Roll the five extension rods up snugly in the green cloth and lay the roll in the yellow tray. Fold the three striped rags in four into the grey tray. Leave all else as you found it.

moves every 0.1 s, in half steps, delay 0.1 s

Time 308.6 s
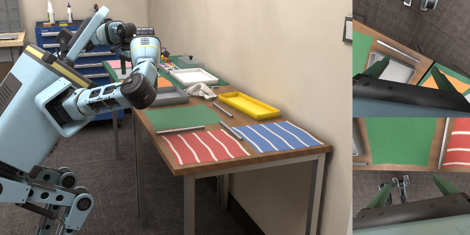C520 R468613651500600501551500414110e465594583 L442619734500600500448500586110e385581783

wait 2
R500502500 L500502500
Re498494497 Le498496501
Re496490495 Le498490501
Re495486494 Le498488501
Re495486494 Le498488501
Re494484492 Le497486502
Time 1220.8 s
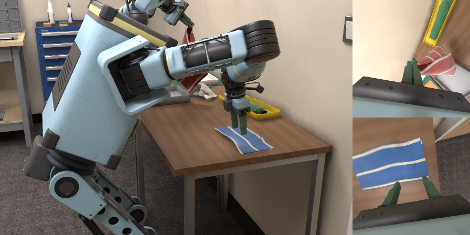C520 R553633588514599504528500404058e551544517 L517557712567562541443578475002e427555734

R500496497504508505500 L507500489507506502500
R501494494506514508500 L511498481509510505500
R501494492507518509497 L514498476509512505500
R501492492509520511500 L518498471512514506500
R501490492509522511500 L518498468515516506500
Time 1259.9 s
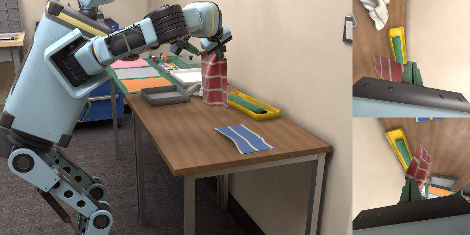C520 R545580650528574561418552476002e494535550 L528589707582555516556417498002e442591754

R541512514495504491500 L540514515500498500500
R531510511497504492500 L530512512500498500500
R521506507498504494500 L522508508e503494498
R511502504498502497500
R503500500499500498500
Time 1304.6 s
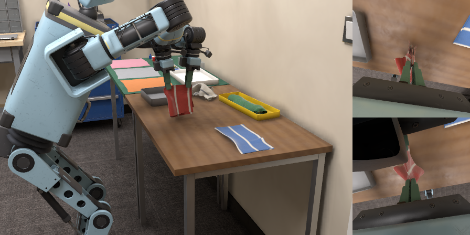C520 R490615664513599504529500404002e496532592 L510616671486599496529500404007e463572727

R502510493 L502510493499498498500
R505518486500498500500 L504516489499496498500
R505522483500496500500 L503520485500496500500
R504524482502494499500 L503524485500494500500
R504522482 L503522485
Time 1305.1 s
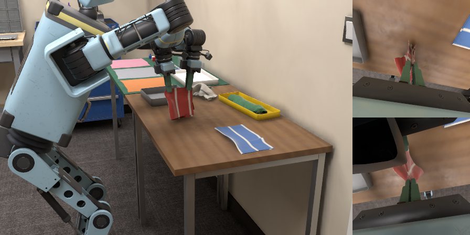C520 R491619661513599504531500405002e497534589 L510620668487599496531500405007e464574725

R505518486500496500500 L503518488500496500500
R503514490 L501512492
L500508497
hold
L500500500
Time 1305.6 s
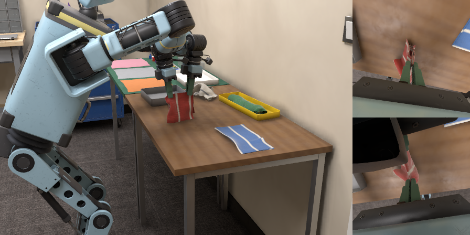C520 R492622659513599504533500406002e498536588 L511624666487599495534500406007e464575724

R500500500
hold
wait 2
B500502500
B501506500
B501510500
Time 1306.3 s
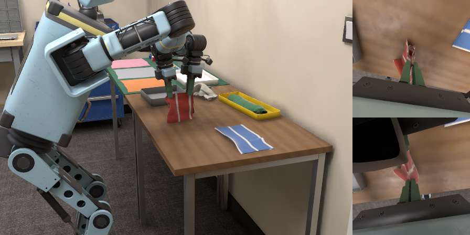C520 R492622659513599505533500406002e498536589 L511623667487599495534500406007e464575725

B501515500
B501519500
B502523500
B503526500
B503529499
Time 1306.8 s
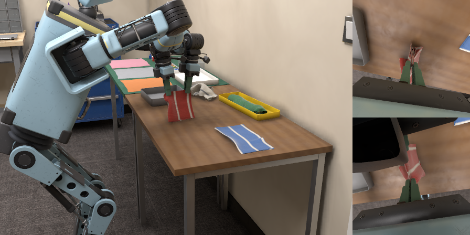C520 R489622670513599505533500406002e496536599 L508623677487599495534500406007e462575735

B503532499
B503534500
B503536500
B503537500
B503538499
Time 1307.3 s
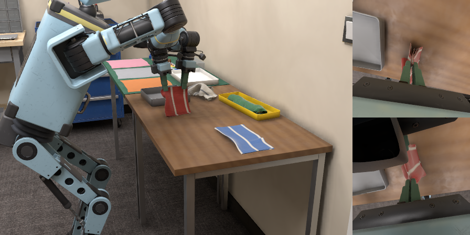C520 R486622688513599504533500406002e492536617 L505623695487599495534500406007e458575753

B503539499
B503539500
L500500500 B503537500
B503535500
B503534500
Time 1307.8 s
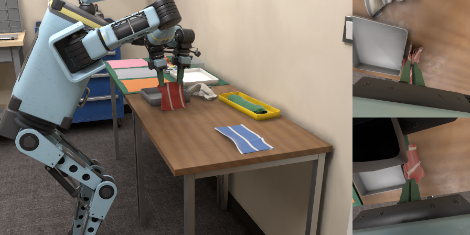C520 R481622708513599504533500406002e488536637 L501623715487599495533500406007e454575773

B503531500
B503528499
B502525499
B502522500
B501518500
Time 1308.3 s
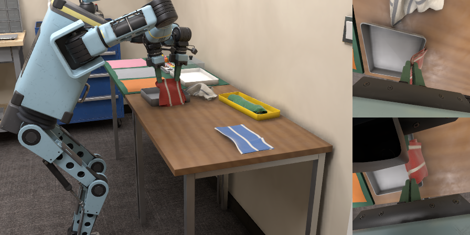C520 R479622722513599504533500406002e485536651 L498623729487599495533500406007e451575787

B501514500
B501510500
B501505500
hold
hold
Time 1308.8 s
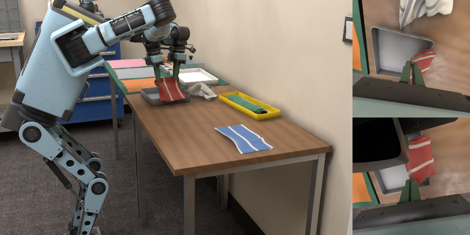C520 R478622727513599504533500406002e484536656 L497623734487599495533500406007e451575792

hold
hold
hold
Re507514492
Re514536489
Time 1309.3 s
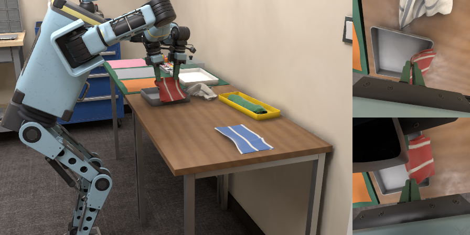C520 R478622727513599504533500406002e485537655 L497623734487599495533500406007e451575791

Re521558481
R500500500e521566481
Re518564484
Re513564487
Re511566489
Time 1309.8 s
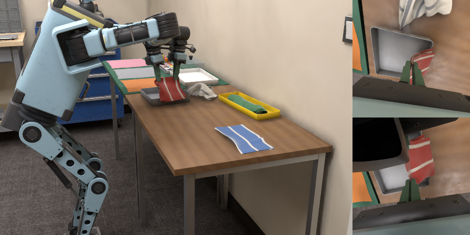C520 R478622727513599504533500406002e489553651 L497623734487599495533500406007e451575791

Re508564491
R498504504499498498500e504552502 L500502503
R497508510496498498500e501526512 L496506508496498498500
R494514512493498498500 L494516512493498498500
R494518512493498498500 L495518514490500497500
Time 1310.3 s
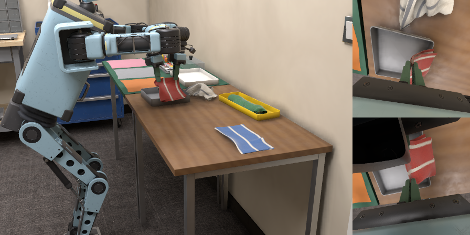C520 R477624728514599502534497406002e490564653 L496625735488599493534497406007e449577794

R496518511492500496500 L497518512490500497500
R496520511489500496500 L496520511490500497500
R495522514489500496500 L495522514489500496500
R495522517489500496500 L494522515488500494500
R494524518486500495500 L494524518488500494500
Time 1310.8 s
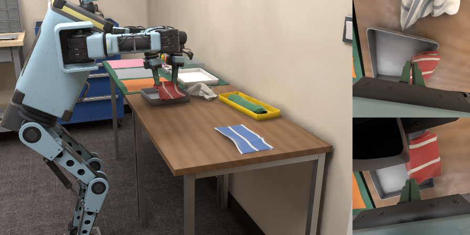C520 R476629731517598493533487407002e489565662 L495631738491598483534487407007e445582802

R494524518485500494500 L495524519486500495500
R494524518485500494500 L495524519485500497500
R494524518485500494500 L494524518483500495500
R493524521485500494500 L494524518485500494500
R493522521485500494500 L493524521485500494500
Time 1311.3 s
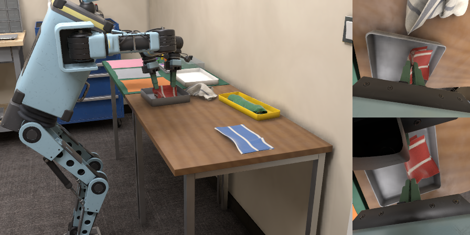C520 R474636736522595479532472409002e485568676 L493637743496595470533473409007e438589811

R492522519486500495500 L493522521485500494500
R492522519488500497500 L493520521486500495500
R493518521489498496500 L495520519488500497500
R495516519489498496500 L495518519489500496500
R494516518489500496500 L494516518491500495500
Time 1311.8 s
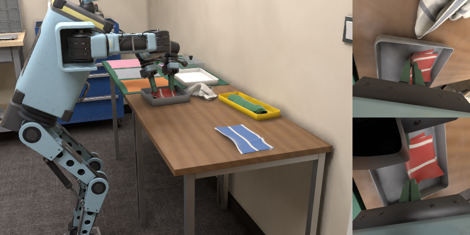C520 R472641742526591468531461414002e479571688 L492643749500591459531461413007e430595819

R492514516492500496500 L494514518492500496495
R494512515493500498500 L495512517493500498500
R495510514493500498500 L495510514494500499500
R496506511 L497508510496500498500
hold
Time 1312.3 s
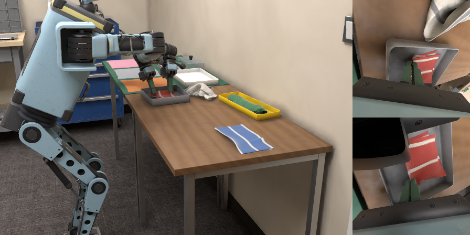C520 R471644746528588462530455416002e474573695 L490645753502588453530455416005e425597822

R500502500 L498502501
hold
hold
hold
R500498497500500500510 L500502497498500501510
R502498496500500500514 L503502495500500503512
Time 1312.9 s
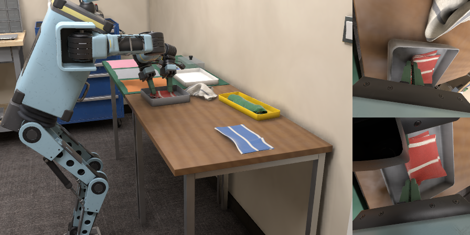C520 R471644746528588463530455416004e474573695 L490646753503588453530455416005e425597822

R503496495 L502500493
R502496496 L502496493500500500500
L502496499
R498498501 L501496502
R498490507 L497490510
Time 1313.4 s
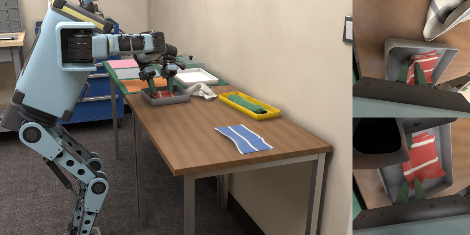C520 R471644745528588463530455416016e475573694 L490645752502588453530455416017e426597822

R495482517 L495482517
R492472522e490500513 L492472522
R490468523504500502500e495504507 L492468522504500502500
R494464518511500504500e505488496 L494462518511500504500
R497460510517500505500e517474479 L495460509518500506500
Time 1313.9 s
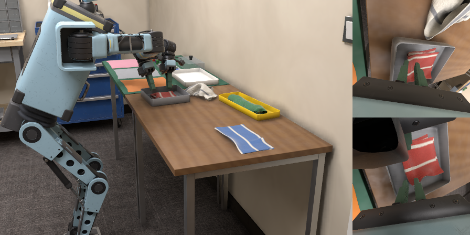C520 R469637749527589465531457415016e474571695 L489639757501589455531457415017e425593825

R503458500525502509500 L499458498525500509500
R502460493530500512500 L502462493531500511500
R504464489531500511500 L504464489531500511500
R503472488527500509500 L504470489527500509500
R502484493515500506500 L502484493515500506500
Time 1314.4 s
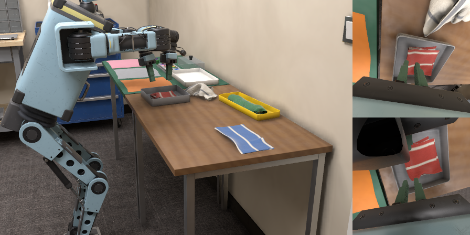C520 R470627748520597488533481407016e483567681 L489629755493597478534481408017e436582817

hold
L501500502
R500500500 L501498502500500500500
hold
L499500498
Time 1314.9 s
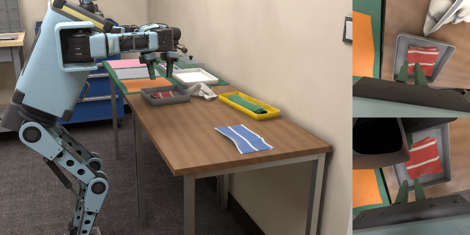C520 R470626748518598491534486407016e483566679 L489627755491598482534486407017e437581816

R500500497 L500500500502500499503
R505496486504502502500 L508492504503502498500
R508492471507504502505 L516482508508502497505
R514486453511504504500 L529472511513504495500
R519482440514504505504 L537466514517506492507
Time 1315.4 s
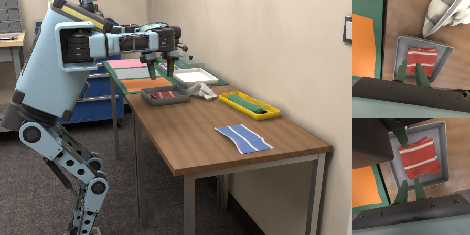C520 R471624744517598494532489406021e487566671 L491625756493599486533489406024e439578814

R523484426514504505500 L548468519520506490500
R525488419512502506504 L553474519520506487500
R533492418507498502500 L560480514514512486500
R541494422501494502503 L563486509509518485503
R547496427498492501500 L562492502506518485500
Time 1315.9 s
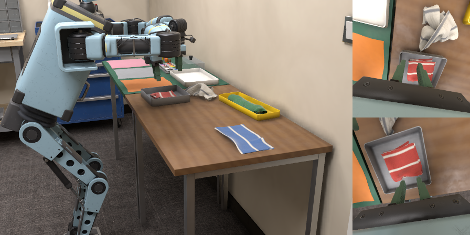C520 R479621723513599505532500405032e491566644 L505617761503600501524501403034e444571807

R547496437497492500500 L559496497505516486500
R539498452499494498500 L548496496504514489500
R530498467 L533498497504510492500
R516500482500498500500 L516500498
hold
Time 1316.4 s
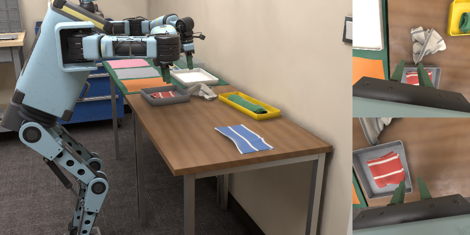C520 R489620710513599505537499407032e489566631 L518616760513599505512503401034e447569801

L500500500499500498500
hold
hold
hold
L494508492501502502500
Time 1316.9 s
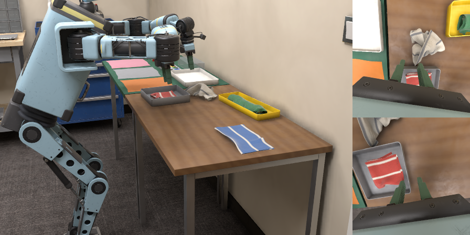C520 R489620710513599505537499407032e489566631 L518616760514599504512502401034e447569801

L489516483500504503494
L484528477500506503500
L482538474501508504491
L483544475501508504500
L487544477500508503500
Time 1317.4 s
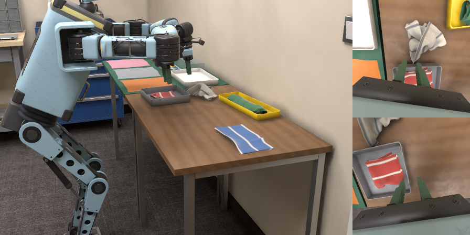C520 R489620710513599505537499407032e489566631 L514624754510599504506503400025e448574800

L492538486
L494528492498504501500
L498516497
L500504500500500500500
hold
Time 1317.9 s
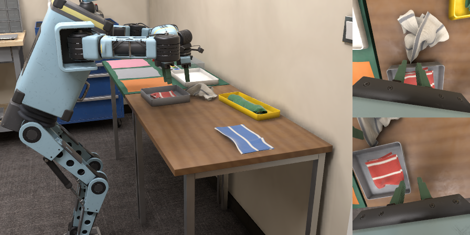C520 R489620710513599505537499407032e489566631 L513631752510599503503503400025e448577799

hold
L500506500
L499514498
L499524498
L499530498500500503500
L499534498
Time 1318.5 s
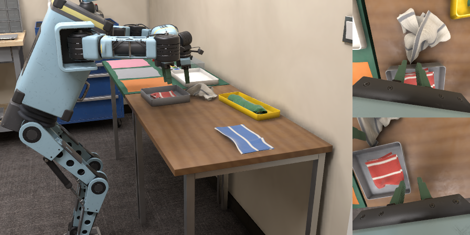C520 R489620710513599505537499407032e489566631 L513634752510599503503503400025e447579799

L499532498
L496526498
L497518500
L500510500
hold
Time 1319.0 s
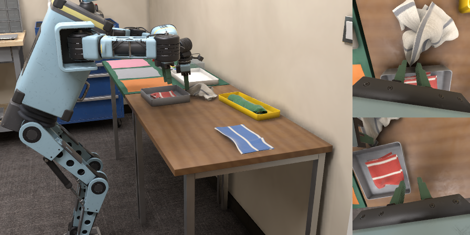C520 R489620710513599505537499407032e489566631 L512641752509600503503503400025e447582798

hold
hold
L500498500498500501475
hold
L500500500500500500500
hold
